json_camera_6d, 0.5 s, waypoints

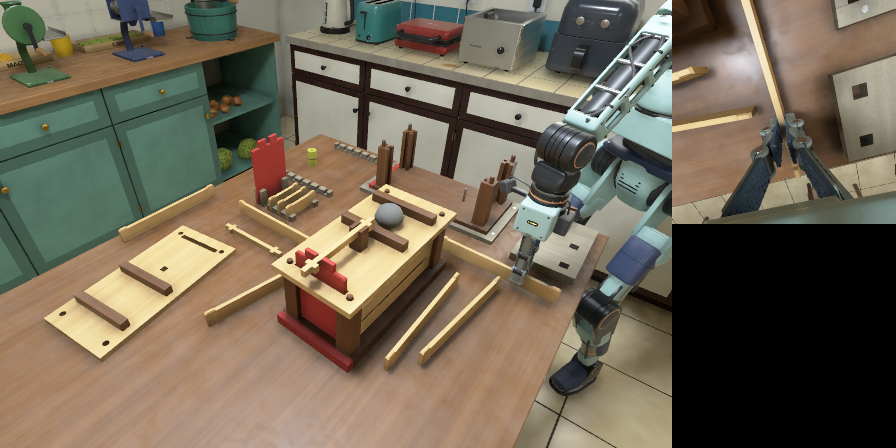R 374 100 850, -1 81 59, 66 -44 61, 7. Base. Camera 625, 0 -80 -60
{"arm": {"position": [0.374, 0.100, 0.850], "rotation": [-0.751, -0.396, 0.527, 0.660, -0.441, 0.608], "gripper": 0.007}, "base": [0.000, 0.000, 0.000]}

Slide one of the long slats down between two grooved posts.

{"arm": {"position": [0.369, -0.068, 0.857], "rotation": [-0.757, -0.393, 0.522, 0.653, -0.446, 0.612], "gripper": 0.000}, "base": [0.000, 0.000, 0.000]}
